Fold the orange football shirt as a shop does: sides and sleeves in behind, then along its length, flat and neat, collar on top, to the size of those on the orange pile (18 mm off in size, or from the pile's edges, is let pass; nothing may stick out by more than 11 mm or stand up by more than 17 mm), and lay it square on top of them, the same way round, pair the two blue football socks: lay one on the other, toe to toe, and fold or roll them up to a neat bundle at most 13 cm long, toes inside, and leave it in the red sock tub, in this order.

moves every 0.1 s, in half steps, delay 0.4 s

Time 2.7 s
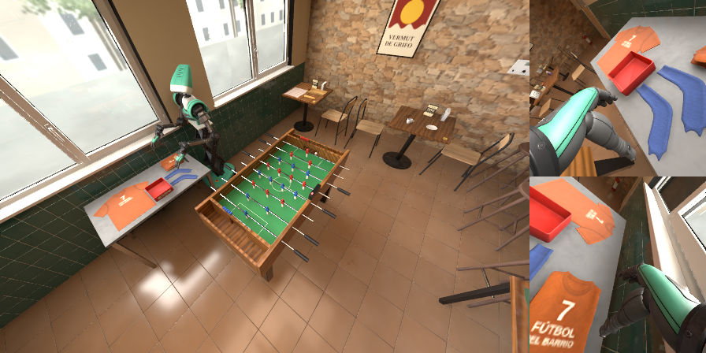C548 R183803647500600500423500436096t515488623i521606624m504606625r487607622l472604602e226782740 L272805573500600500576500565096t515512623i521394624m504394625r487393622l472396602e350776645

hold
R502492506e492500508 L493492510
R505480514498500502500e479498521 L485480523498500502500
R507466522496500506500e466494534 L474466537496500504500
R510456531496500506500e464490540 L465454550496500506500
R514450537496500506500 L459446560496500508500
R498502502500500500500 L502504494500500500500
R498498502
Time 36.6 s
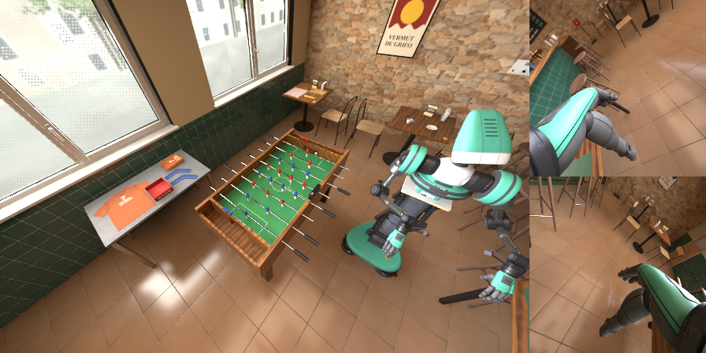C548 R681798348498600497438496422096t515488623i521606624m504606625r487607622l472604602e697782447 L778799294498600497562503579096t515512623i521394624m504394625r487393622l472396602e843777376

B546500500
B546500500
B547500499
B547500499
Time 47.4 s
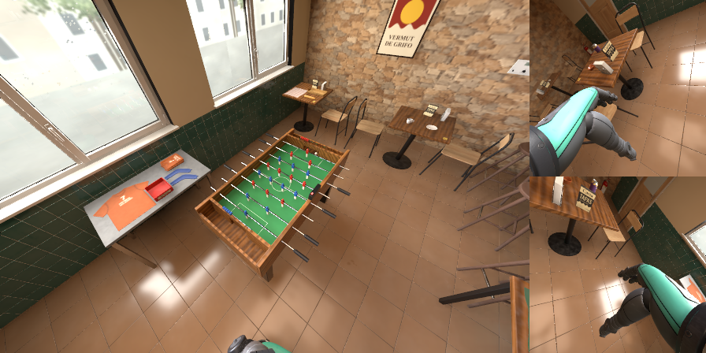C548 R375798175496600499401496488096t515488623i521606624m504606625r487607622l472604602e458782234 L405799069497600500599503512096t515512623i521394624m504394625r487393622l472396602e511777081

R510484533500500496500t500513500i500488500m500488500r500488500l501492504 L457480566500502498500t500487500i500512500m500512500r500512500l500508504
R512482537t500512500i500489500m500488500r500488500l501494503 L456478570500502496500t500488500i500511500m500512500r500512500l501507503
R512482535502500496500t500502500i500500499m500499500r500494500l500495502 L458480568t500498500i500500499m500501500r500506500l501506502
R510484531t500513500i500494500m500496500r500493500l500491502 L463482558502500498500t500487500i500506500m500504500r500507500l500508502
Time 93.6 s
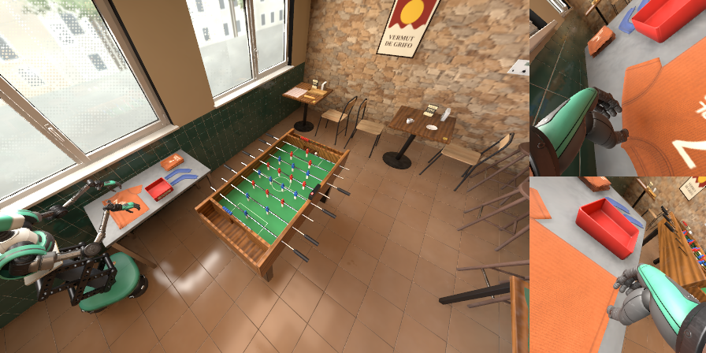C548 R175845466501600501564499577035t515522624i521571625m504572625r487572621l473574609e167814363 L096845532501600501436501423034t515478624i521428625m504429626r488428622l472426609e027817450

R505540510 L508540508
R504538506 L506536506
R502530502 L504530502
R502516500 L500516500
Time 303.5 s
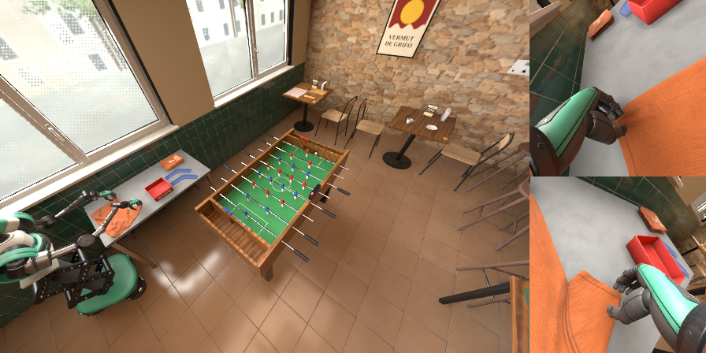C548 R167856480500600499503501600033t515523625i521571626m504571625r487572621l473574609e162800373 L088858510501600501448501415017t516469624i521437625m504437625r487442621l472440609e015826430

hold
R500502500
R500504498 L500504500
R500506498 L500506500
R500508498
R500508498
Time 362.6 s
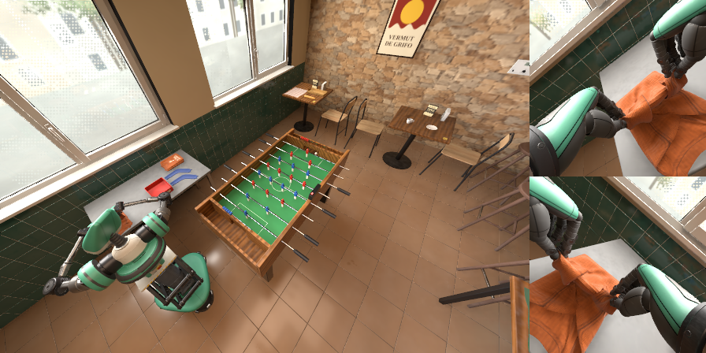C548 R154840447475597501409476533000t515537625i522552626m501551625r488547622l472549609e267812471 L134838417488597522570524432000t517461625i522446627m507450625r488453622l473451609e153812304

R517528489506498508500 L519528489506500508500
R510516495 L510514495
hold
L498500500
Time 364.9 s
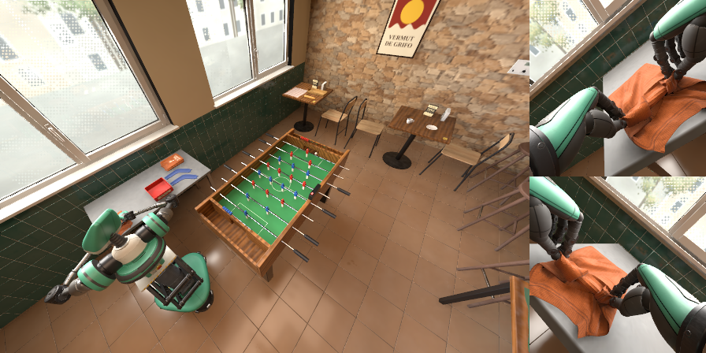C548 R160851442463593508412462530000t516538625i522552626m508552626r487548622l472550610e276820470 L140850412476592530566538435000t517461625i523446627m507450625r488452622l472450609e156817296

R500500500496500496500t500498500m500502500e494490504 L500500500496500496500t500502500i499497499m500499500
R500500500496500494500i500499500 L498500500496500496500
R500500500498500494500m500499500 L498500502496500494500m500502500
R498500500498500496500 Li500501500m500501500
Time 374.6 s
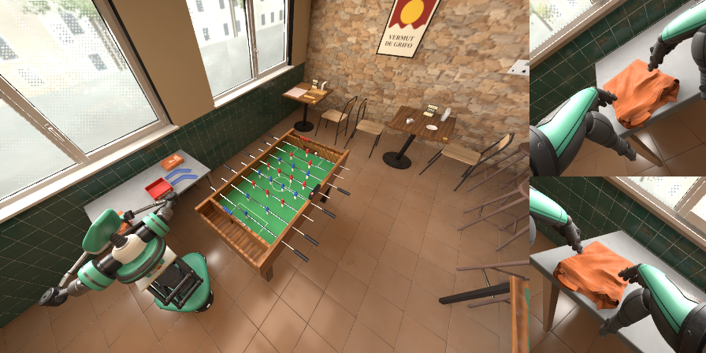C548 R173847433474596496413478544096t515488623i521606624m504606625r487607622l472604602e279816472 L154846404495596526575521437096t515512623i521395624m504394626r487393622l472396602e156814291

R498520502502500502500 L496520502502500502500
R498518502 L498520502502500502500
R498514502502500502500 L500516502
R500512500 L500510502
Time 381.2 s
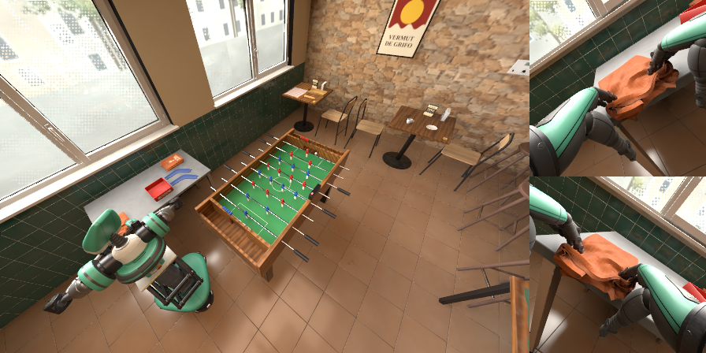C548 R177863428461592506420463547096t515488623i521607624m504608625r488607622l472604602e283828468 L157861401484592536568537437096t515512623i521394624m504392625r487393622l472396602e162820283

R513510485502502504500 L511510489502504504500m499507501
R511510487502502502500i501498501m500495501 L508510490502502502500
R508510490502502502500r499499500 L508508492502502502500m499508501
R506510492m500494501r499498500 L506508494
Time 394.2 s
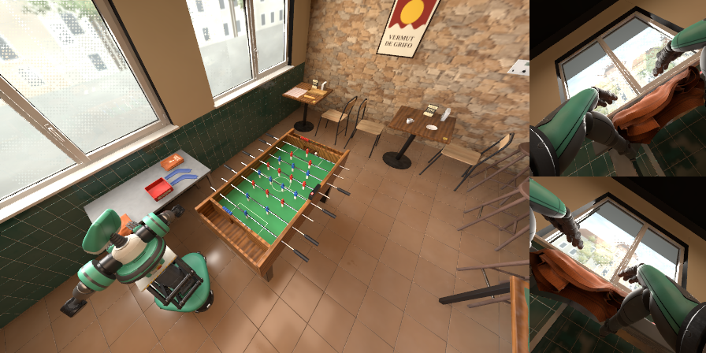C548 R179862428412519545481402503096t515488623i521606624m503606625r487607622l472604602e283842457 L156860401439518577506598482096t515512623i521394624m504394625r487393622l472396602e173838284

hold
hold
hold
hold
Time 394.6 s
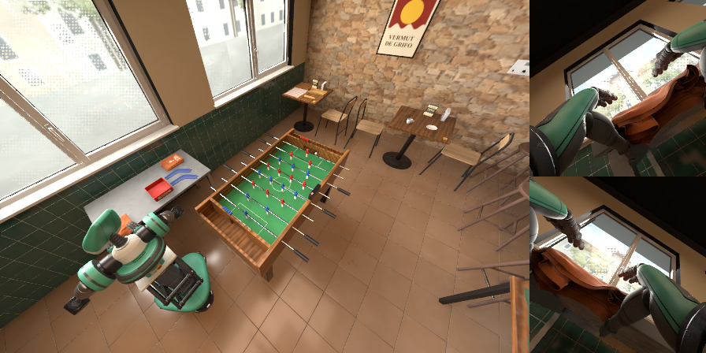C548 R178862428411509546488401497096t515488623i521606624m503606625r487607622l472604602e281843456 L156860402438509578499599488096t515512623i521394624m504394625r487393622l472396602e174840287

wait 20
R500496498t500502500i500494501m501497500r500498500l500498501 L500496500t500494502i500506501m500502500r500502500l500502501
R500492498t500507501i500488501m501491500r500492500l500494503 L500492498t500489502i500512501m500508500r500508500l500506503
R502490498t500512501i500485501m500487500r500488500l500491505 L500492496t500486501i500515501m500512500r500512500l500508504
R504492496t500515501i500487500m500487500r500489500l500489505 L502492496t500489500i500512500m500512500r500511500
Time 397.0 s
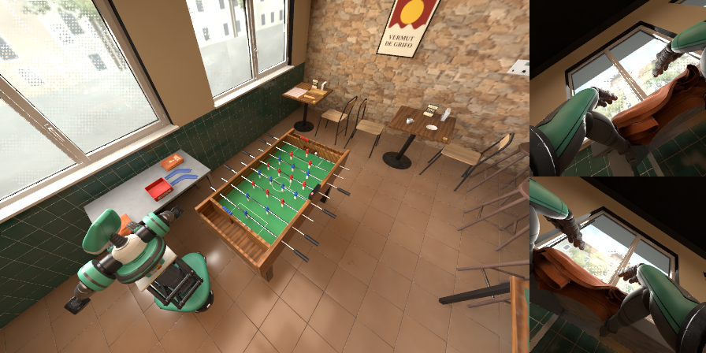C548 R178862428411509546489401497096t515488623i521606624m503606625r487607622l472604602e281843456 L156860402438509578499599488096t515512623i521394624m504394625r487393622l472396602e174840287

R504492496t500514500i500488500m500487500r500489500l500488503 L504492498i500512500m500512500r500512500l500505502
R504492496t500513500i500489500m500488500r500489500l500489502 L502492498i500511500m500512500r500512500l500507503
R502492498t500506500i500495500m500489500r500489500l500495500 L502492496t500499498i500505500m500512500r500512500l500512503
R502494496t500506500i500496500m500495500r500491500l500497500 L504492496t500493500i500504500m500505500r500505500
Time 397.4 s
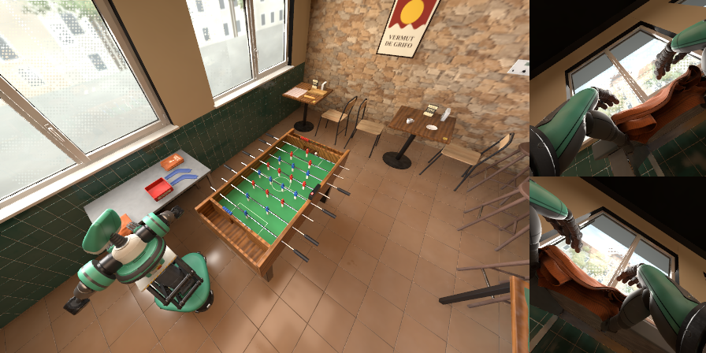C548 R178861428411509546489401497077t515499624i521590625m504594625r487596622l472594607e282843456 L156859401438509578499599488077t515499626i521410625m504405625r487405622l472403606e173839286

R504492496t500504500m500501500l500496500 L504494496t500490500m500505500r500505500
R506492496t501517499i500492500m500499500r500494500l500495500 L504494496498500500500t500490500i499507500m500502500r500506500l500506500
R506494496498500498500t502527495i500485498m500493499r500494500l500495500 L504494494t500501500i500501500r500502500l500500499
R504494496t499500500i500501500m500498500r500500499l500501500 L504494494t500498500m500501500l500501500
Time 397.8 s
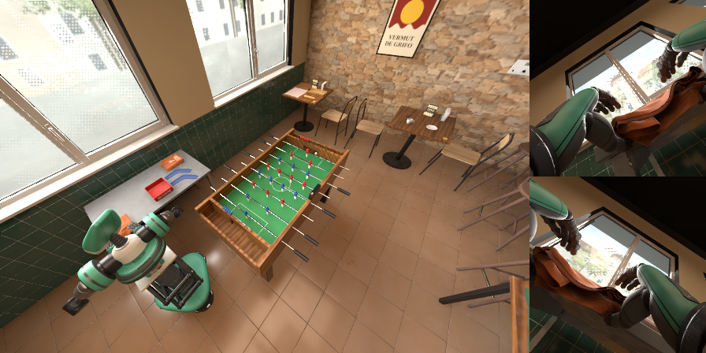C548 R179859427411509546488401497058t515508624i521581625m504581625r488583622l472584609e282843457 L157857401438509578499599488061t515494624i521419625m504418625r487418622l472415610e173838285

R504494496t499492501r500502500l500503500e498494504 L504494496
R506494496m500502501r500503500 L504494496498500498500i500499500
R506494496498500498500 L506494494
R508496496t500498500 L506494494
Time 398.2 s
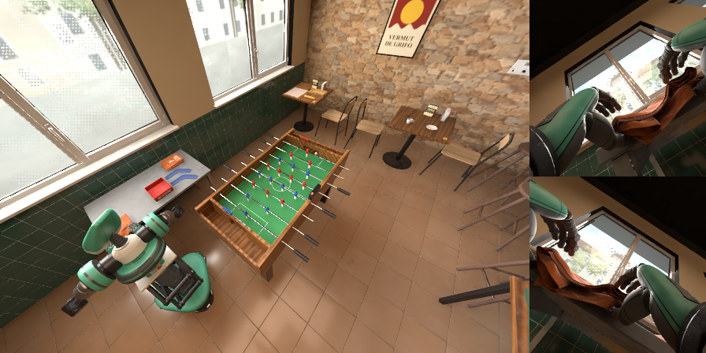C548 R180858427412510546488401497029t516529622i521570624m504577625r488577622l472579609e283842457 L158856400438510578499599487052t515488625i521422625m504420626r487421622l472418609e173838284

R506496496 L506494494500500498500
R506496494498500500500 L504496494498500498500
R504496496
hold
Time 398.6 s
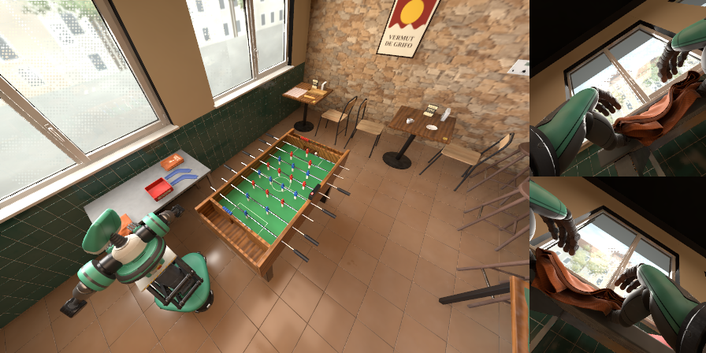C548 R181857426412511545487401498049t515515624i521579625m504579625r488580622l472582609e284841458 L159855399438511578500599486050t515486625i521421625m504420626r487420622l472418610e173837282

L502498500
hold
hold
hold
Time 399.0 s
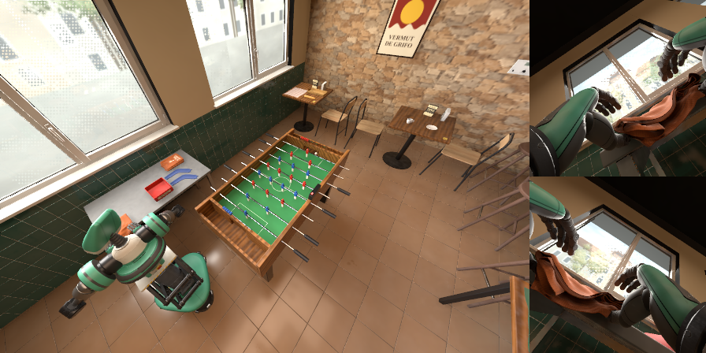C548 R182856425412512545487401499049t515515624i521579625m504579625r488580622l472582609e284841458 L159854398438512578501599485050t515486625i521421625m504420626r487420622l472418610e173836281

R498500502500500498500 L498500502
R494500506 L494500506500500498500
R492500508498500496500 L492500510498500496500
R490502507 L492500510
R490502509498500496500 L492500510498500496500
R490500509496500496500 L492502510498502496500
R492500508 L492500508498502498500e492494506
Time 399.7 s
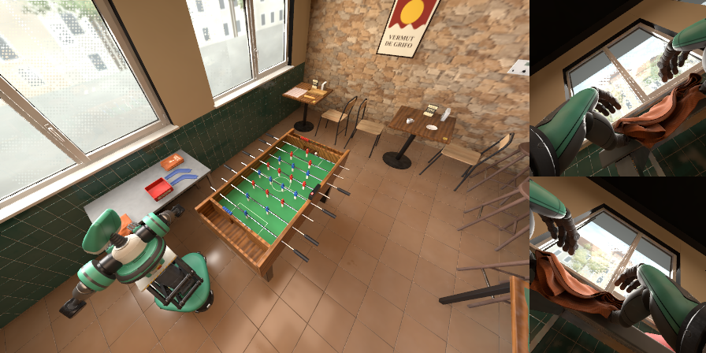C548 R181857426412513545485401500049t515514624i521579625m504579625r488580622l472582609e284841458 L158855399438513578503599485050t515486625i521421625m504420626r487420622l472418610e173836282

R494500506498500498500 L494500506498500498500
hold
hold
hold
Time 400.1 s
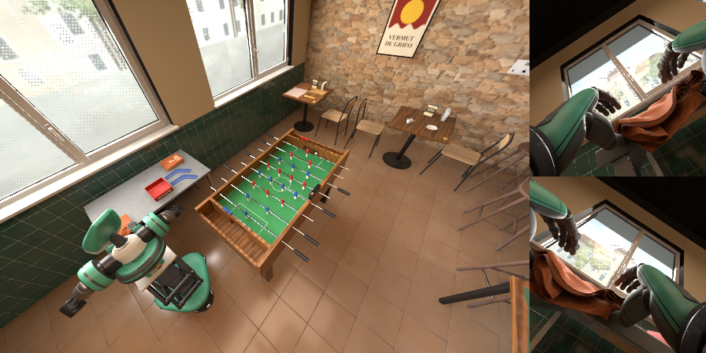C548 R178857428412516545482402502049t515514624i521579625m504579625r488580622l472582609e284840459 L156855401439516578505599484050t515486625i521421625m504420626r487420622l472418610e172836283

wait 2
Rt500505500i500495500m500495500r500495500l500495500 Lt500495500i500505500m500505500r500505500l500503500
hold
Ri500495500m500495500r500495500 Lt500495500i500505500m500505500r500505500
Rt500505500i500495500m500495500r500495500l500495500 Lt500496500i500505500m500505500r500505500l500503500
Rt500505500i500495500m500495500r500494500l500495500 Lt500496500i500505500m500505500r500505500l500503500
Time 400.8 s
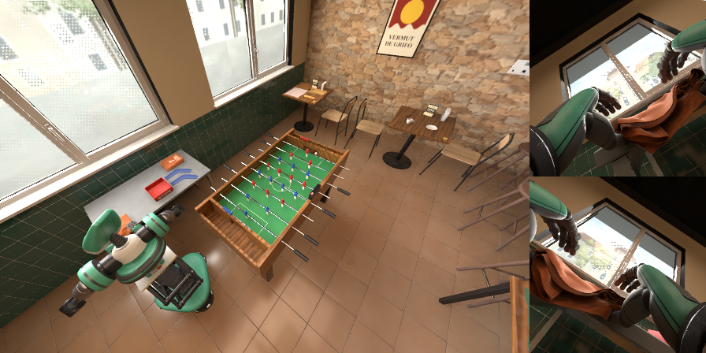C548 R178857428412517545481402502049t515514624i521578625m504578626r488579622l472581609e284840459 L156855401439516578505598483048t515485625i521422625m504421626r487421622l472419610e172836283

Ri500495500m500495500r500494500l500495500 Lt500496500i500505500m500505500r500505500l500503500
Rt500506500i500495500m500495500r500494500l500495500 Lt500495500i500505500m500506500r500505500l500503500
Ri500495500m500495500r500494500l500495500 Lt500495500i500505500m500506500r500505500l500503500
Rt500507500i500495500m500495500r500494500l500495500 Lt500495500i500505500m500506500r500505500l500503500
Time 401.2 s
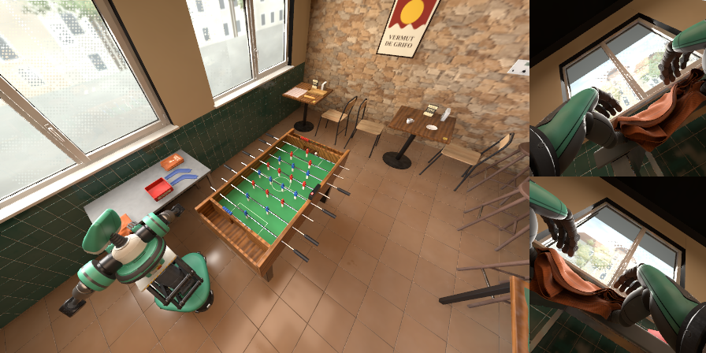C548 R178857428412518545481402502041t515515625i521571625m504571626r488572622l472574609e284840459 L156855401439516578505598483036t515479625i521429626m504428626r487428622l472423610e172836283

Rt500507500i500495500m500494500r500494500l500495500 Lt500495500i500506500m500506500r500505500l500504500
Rt500508500i500495500m500494500r500494500l500495500 Lt500494500i500506500m500506500r500505500l500504500
Rt500509499i500495500m500494500r500494500l500494500 Lt500495500i500506500m500506500r500505500l500505500
Rt500510499i500495500m500494500r500494500l500494500 Lt500495500i500506500m500506500r500506500l500505500
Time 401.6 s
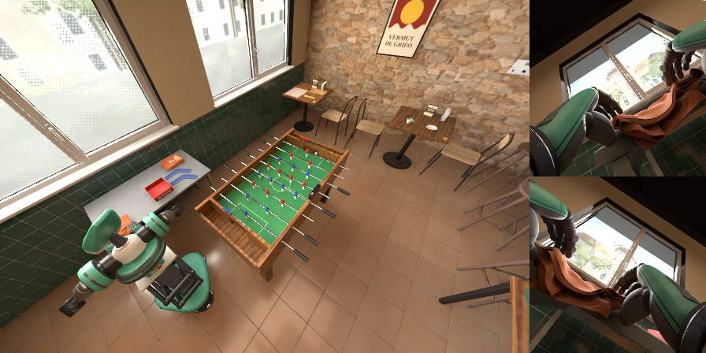C548 R178857428412518545481402502034t515517625i521565625m504565626r488564622l472568609e284840459 L156855401439516578505598483024t515474625i521435626m504435626r488434622l472426610e172836283

R496498504t500510499i500495500m500494500r500494500l500494500 Lt500494500i500506500m500506500r500506500l500505500
Ri500495500m500494500r500494500l501494500 Lt500494500i500506500m500506500r500506500l500506500
Rt500510500i500494500m500494500r500494500l501494500 Lt500493499i500507499m500506499r500506500l500506500
Ri500494500m500494500r500494499l500494500 Lt500492499i500508499m500506499r500506500l500506500
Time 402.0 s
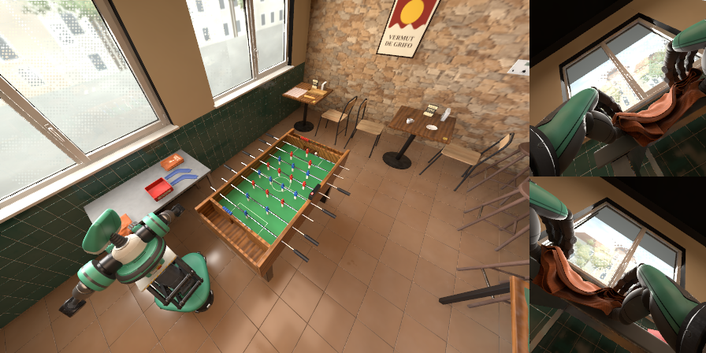C548 R179857428412518545481402502023t515520625i521559626m504558626r488557622l472561609e284840459 L156855401439516578505598483012t515469625i521441626m504442626r487440622l472432610e172836283

Rt500511499i500494499m500494499l500494500 Lt500493499i500508498m500506499r500506500l500506500
Rt500513499i500494499l500495500 Lt500491498i499506498m501502499r500506500l500508500
Rt500514499i500495499 Lt502473490i498516494m501507496l501510499
Rt500514499r500499500 Lt504459480i497523490m501511494
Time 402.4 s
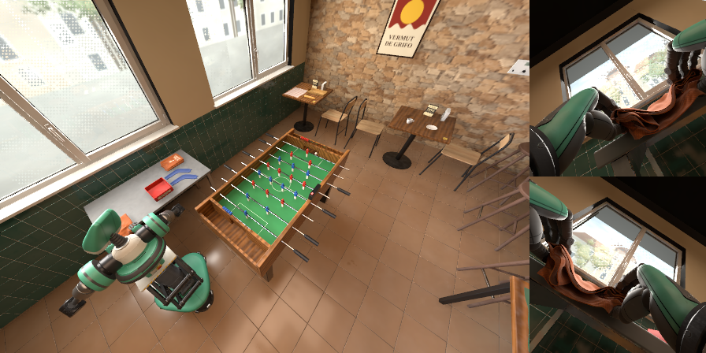C548 R179857428412518545481402502014t515523626i521553626m504551626r487550622l473554609e284840459 L156855401439516578505598483004t515466626i522445627m504448626r487447622l472439610e172836283

Rt500515498 Lt505455475i497528487m501514493
Ri500499500m500499500 Lt505456475
Rt501526492i499492496m500495497 Li496530486m502507496
Rt504540483i498483492m501490494
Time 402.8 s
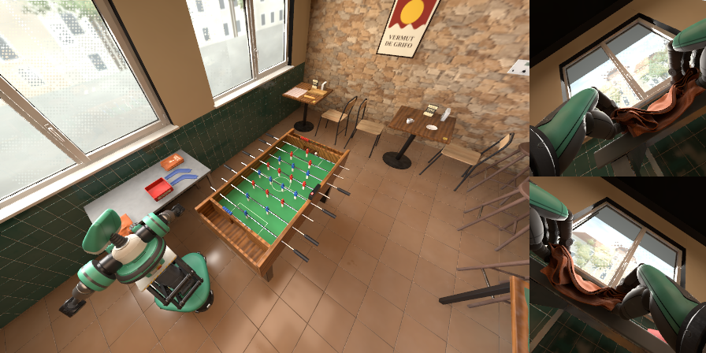C548 R179857427412518545481402502006t515527627i521548625m504548626r487548621l472549609e284840459 L156855401439516578505598483001t516464625i522445627m503450625r487453622l472450609e172836283

Rt506551473i497476487m502486492 Lm500508496
Rt506549474 Lt507460477
hold
Rt506546476i497476488m502487493 Lm500508495
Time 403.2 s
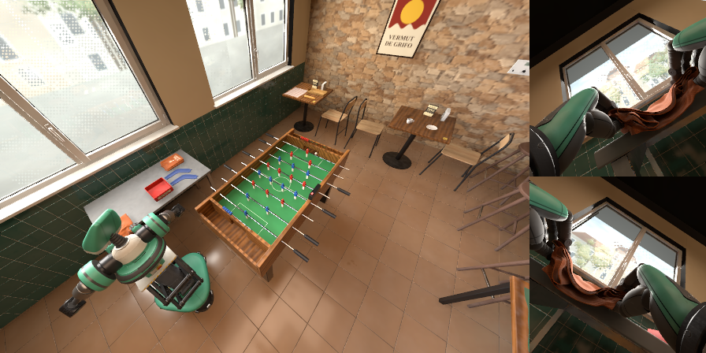C548 R179857427412518545481402502004t515530626i521549625m503549626r487547621l472549609e284840459 L156855401439516578505598484000t514459624i522444627m504456623r487453622l473451609e172836283

Lt506460476
Rt506548474i497475487m502485492
Li495531485
hold
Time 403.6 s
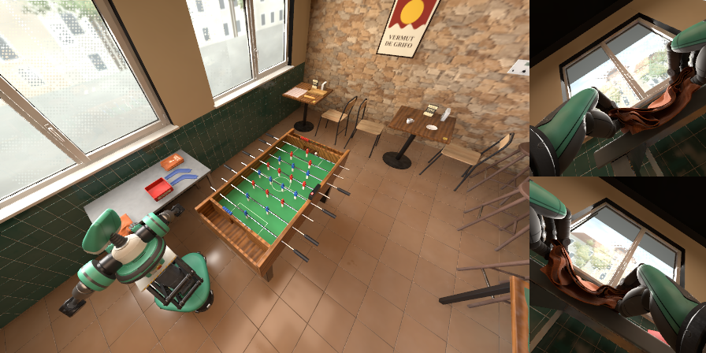C548 R178857428412517545482402502002t515533626i521550626m503550626r487547621l472549609e284840459 L156855401439516578505598483000t515459624i523444627m505456624r487453622l473451609e172836283

hold
hold
hold
hold
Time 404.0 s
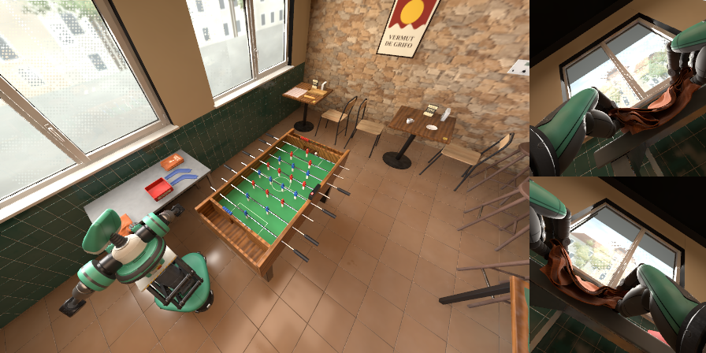C548 R178857428412517545482402502002t515532626i521549625m504550627r487547621l472549609e284840459 L156855401439516578505598483000t514459624i523444627m504457623r487453622l473451609e172836283

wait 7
R500494502496500494500 L498490500496500496500
R498484502493500490500 L496480502492500492500
R498472502491500488500t506546477i497477488m501486492 L496472502489500489500
R498466502489502487500t504539483i498481491m501488494 L496468502487500485500t507460476
R496462504487502483500t503531488i498486494m501490495 L494462504485500483500
R496460506485500481500t502529490i498487494m500491495e507476518 L494460506485500481500
R496458508483500479500e505472520 L494458506483500481500
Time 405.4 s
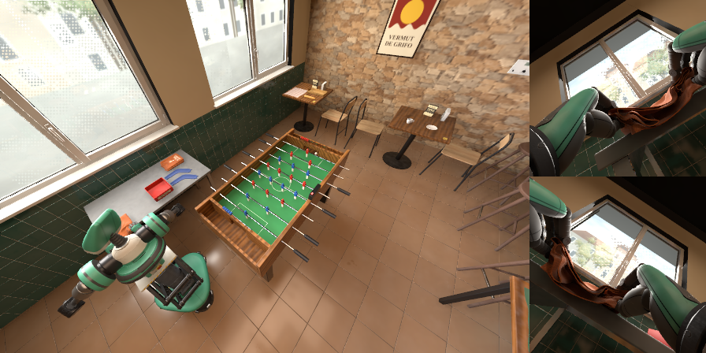C548 R178855429413523544477403505002t515532626i521549625m504550627r487547621l472549609e285838460 L155853402440522577509597480000t514459624i523444627m504457623r487453622l473451609e171833281

R493458510481500477500i496489495e503472518 L494460508481500479500
R492458510481498475500t503532488i498488494m500491495e501470518 L492458508479498475500
R492458510479498475500t503530490i498489495m501491496 L492458510479498473500
R491458514477498473500t503532489i498486494 L492460510477498471500
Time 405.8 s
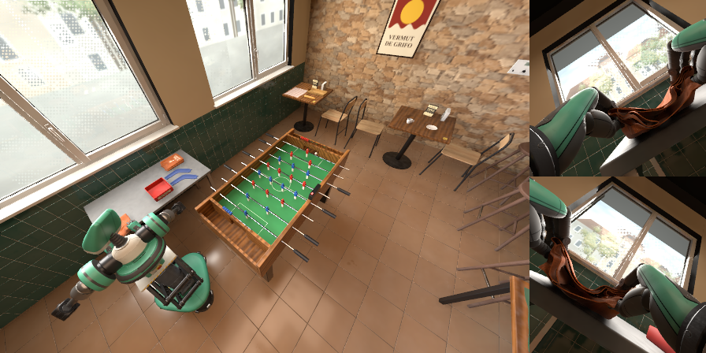C548 R177848430417538542465408515003t515531626i523548625m505550627r487547621l472549609e287834464 L154845402444538573522593469000t514459624i523444627m504457623r487453622l473451609e169827277

R489460513477498471500 L491460512477498471500
R487462513477498471500 L489462511477498471500
R487464513477498473500t504535486i502483493m500490495 L489464511477498473500
R489466515477498473500t505539483i502481492m500489494e481458517 L489468511477498473500
